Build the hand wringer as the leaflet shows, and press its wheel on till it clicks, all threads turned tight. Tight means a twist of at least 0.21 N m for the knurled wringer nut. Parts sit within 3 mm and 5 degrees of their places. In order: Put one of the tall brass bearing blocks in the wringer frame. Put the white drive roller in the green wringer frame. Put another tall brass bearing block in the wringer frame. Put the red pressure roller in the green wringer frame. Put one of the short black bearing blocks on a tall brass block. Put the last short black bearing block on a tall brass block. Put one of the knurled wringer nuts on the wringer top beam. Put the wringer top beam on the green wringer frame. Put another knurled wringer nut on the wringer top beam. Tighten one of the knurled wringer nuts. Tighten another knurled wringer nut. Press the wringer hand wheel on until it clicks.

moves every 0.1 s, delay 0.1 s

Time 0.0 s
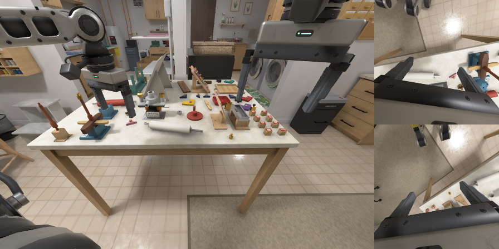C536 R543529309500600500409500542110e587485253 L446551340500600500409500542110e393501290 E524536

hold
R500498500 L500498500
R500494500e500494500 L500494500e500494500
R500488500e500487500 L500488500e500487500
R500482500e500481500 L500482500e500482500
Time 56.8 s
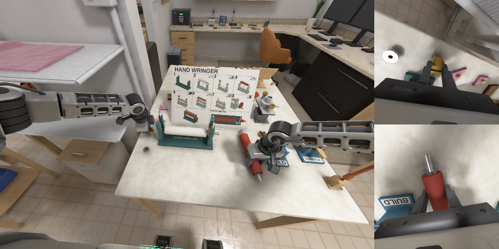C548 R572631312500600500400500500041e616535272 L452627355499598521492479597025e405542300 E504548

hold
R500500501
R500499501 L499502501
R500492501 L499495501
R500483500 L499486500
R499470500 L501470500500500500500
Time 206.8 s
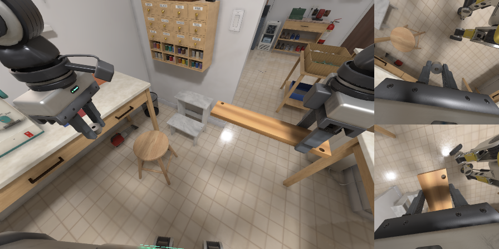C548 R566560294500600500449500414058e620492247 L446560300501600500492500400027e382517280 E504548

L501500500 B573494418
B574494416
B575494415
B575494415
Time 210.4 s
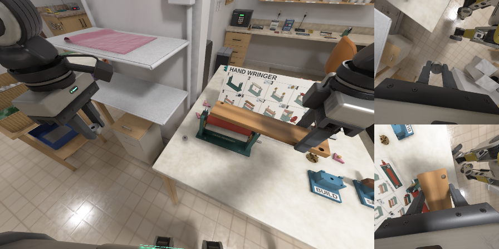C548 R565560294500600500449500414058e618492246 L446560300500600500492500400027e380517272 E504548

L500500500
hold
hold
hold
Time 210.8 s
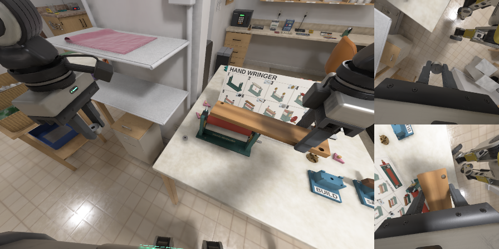C548 R565560294500600500449500414058e618492247 L446560300500600500492500400027e380517273 E504548

B501500499
B507500491
B515500481
B518500477
B512500485
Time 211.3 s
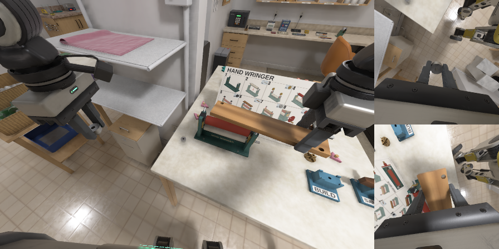C548 R565560294500600500449500414058e619492247 L446560300501600500492500400027e380517275 E504548

hold
hold
hold
hold
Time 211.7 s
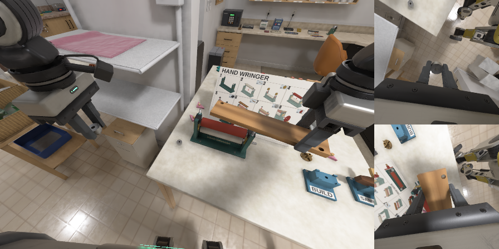C548 R565560294500600500449500414058e618492247 L446560300500600500492500400027e380517273 E504548

hold
hold
R500500509501496499500e498501508
R501501521502492497500e496503518
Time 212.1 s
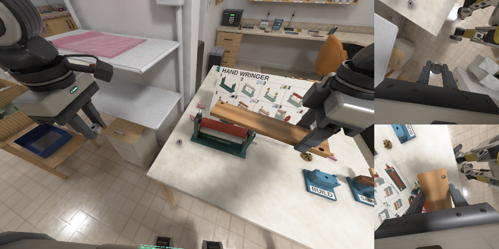C548 R565560295500600500450500414058e618492248 L446560300500600500492500400027e380517273 E504548

R500504536503491495500e491504530
R497507547504491495500e484500536
R493512551504492497500
R489517550503494499500
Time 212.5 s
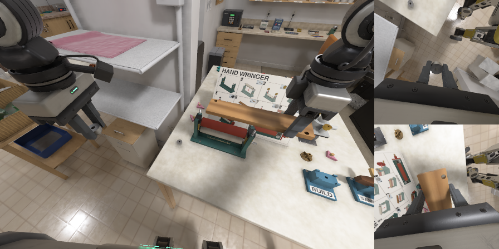C548 R565562311507600504462507408058e612492263 L446560300500600500492500400027e380517273 E504548

R487524545502496501500
R486530540500498503500
R488535531498501504500
R491535523497502505500
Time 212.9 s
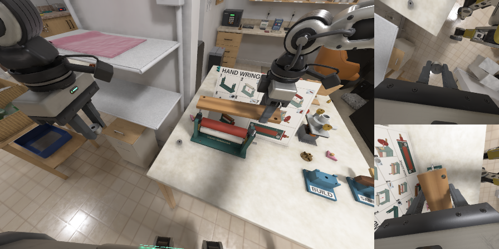C548 R560574330505600505466506406058e603497278 L446560300500600500492500400027e380517273 E504548

R494527514497502505500
R497517507498502503500
R499508503
hold
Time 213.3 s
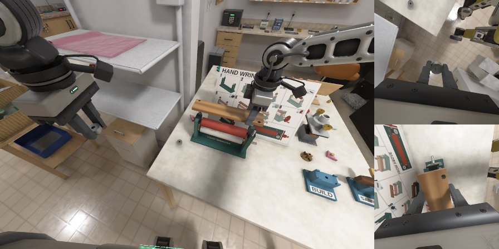C548 R557584335500600500463500407058e600503283 L446560300500600500492500400027e380517273 E504548

hold
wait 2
R503501499
R506505498
R505513498
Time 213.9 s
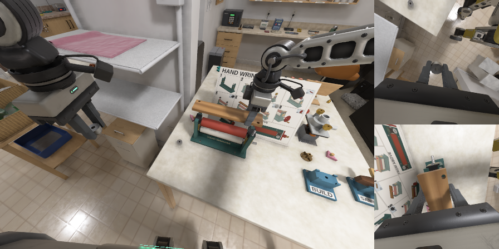C548 R558585335501600501463501407058e601503283 L446560300501600500492500400027e380517273 E504548

R502520499
R500517500e501512504
R500510500e503512502
R501506500
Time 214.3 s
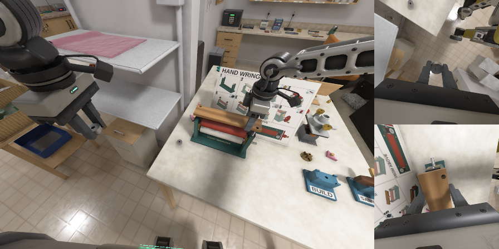C548 R559592334501600500463501407058e602508284 L446560300500600500492500400027e380517272 E504548

R501505500
R500504499499501500500
hold
hold
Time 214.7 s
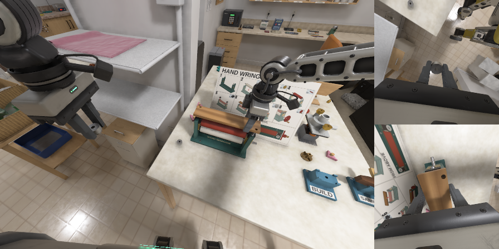C548 R559593335498600501463500407058e603509284 L446560300500600500492500400027e380517273 E504548

R501501500499500498500
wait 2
R500500499
hold
R500501499499499499500
R500501499
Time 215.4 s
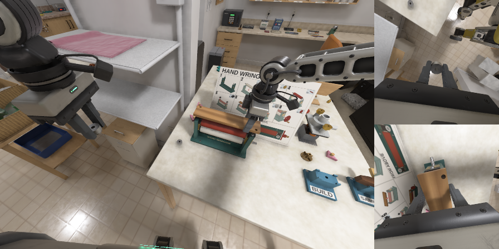C548 R559593334499600501463500407058e603509284 L446560300500600500492500400027e380517273 E504548

hold
R500500499499499498500
hold
R500500499499499499500
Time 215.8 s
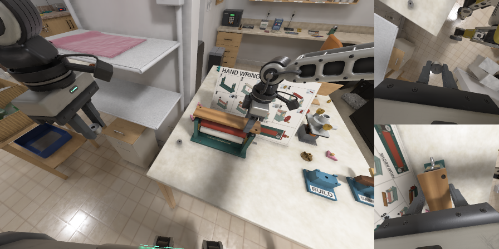C548 R559593334499600501463500407058e602509284 L446560300500600500492500400027e380517273 E504548

hold
hold
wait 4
R500500500500501499500
hold
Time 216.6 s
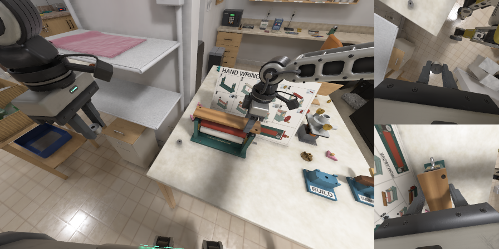C548 R559593334500600501464500407058e602509284 L446560300500600500492500400027e380517273 E504548

hold
R501501500499501500500
R501501500499502500500
hold
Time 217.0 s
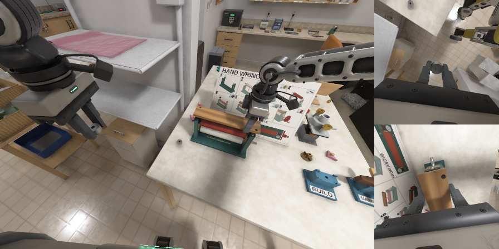C548 R559593334499600500463500407058e602509284 L446560300500600500492500400027e380517273 E504548

hold
R500500500500501499500
hold
hold
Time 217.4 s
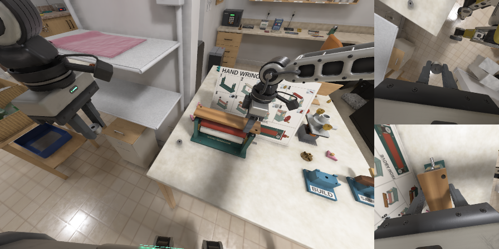C548 R559594334500600500461500408058e602509284 L446560300500600500492500400027e380517272 E504548

R501499499
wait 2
R500503499
R500508499
R500512499
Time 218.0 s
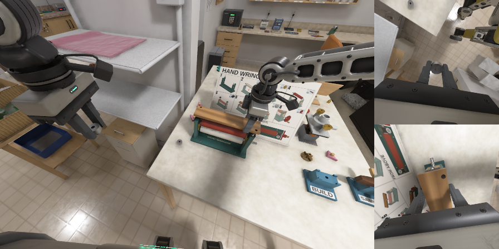C548 R559594334500600501462501408058e602509284 L446560300500600500492500400027e380517273 E504548

R500512499
R500509499
R500506499
R500503499
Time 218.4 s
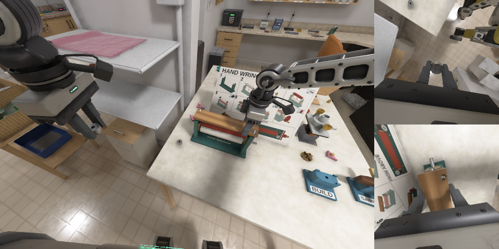C548 R559599334500600501462501408058e601511285 L446560300500600500492500400027e380517272 E504548

hold
hold
R500499500
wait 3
R500500500500500500516
hold
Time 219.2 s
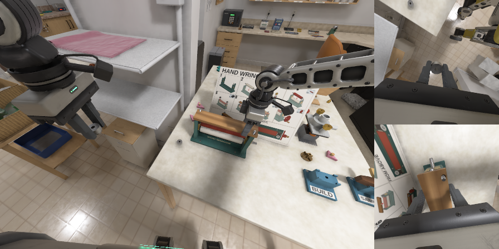C548 R559599334500600500462500408061e601511286 L446560300500600500492500400027e380517273 E504548

hold
hold
R500497500
R500491499
R499482499500499500479
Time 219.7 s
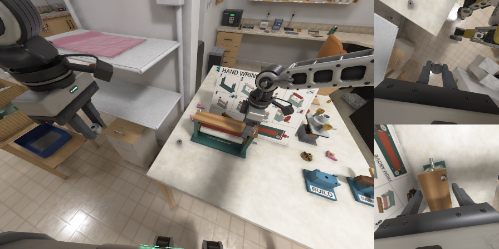C548 R559598334500600500462500408074e602511285 L446560300500600500492500400027e380517273 E504548

R496473500500495500500
R490473501500486500500
R481484501499474500500
R474496502499465500500
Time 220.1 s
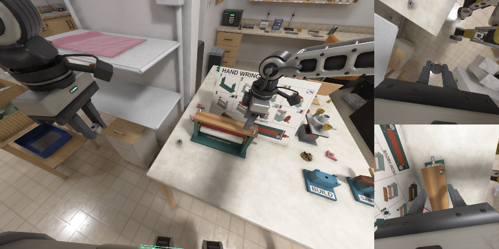C548 R556588334500600500476500403053e600507285 L446560300500600500492500400027e380517273 E504548

R472500503500461500500
R471500502500461500500
R472500502500461500500
R472501502500461500500
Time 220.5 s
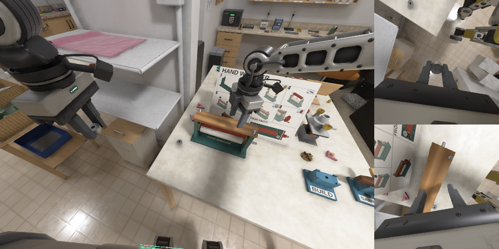C548 R544587335500600500532500405053e593509291 L446560300500600500492500400027e380517273 E504548

R472500502500461500500e481502511
R471500502500461501500e480502511
R471500502500461501500
R472500502500461500500
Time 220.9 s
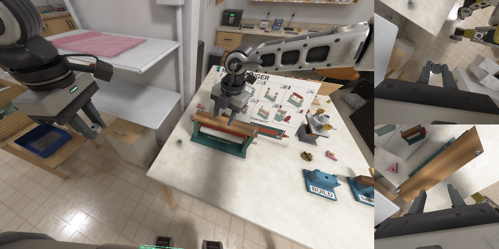C548 R531588336500600500580500439053e585511296 L446560300500600500492500400027e380517273 E504548

R472500502500460500500
R472500502500461500500
R472500502500461500500
R472500502500461500500
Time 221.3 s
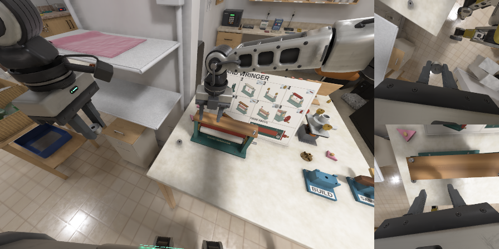C548 R519588337501600500600499494053e576514300 L446560300500600500492500400027e380517273 E504548

R472500502500461501500
R472501502500461501500
R473503502500461500500
R475505501500461500500
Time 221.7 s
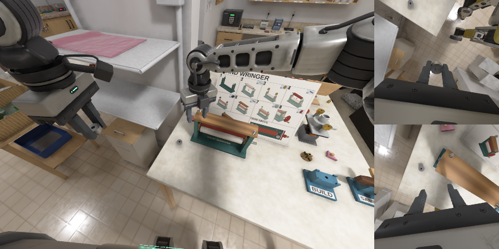C548 R507588338500600500586500550053e566517302 L446560300500600500492500400027e380517273 E504548

R478508502500460500500
R482513501500460501500
R485517501500461501500
R487520501501461500500
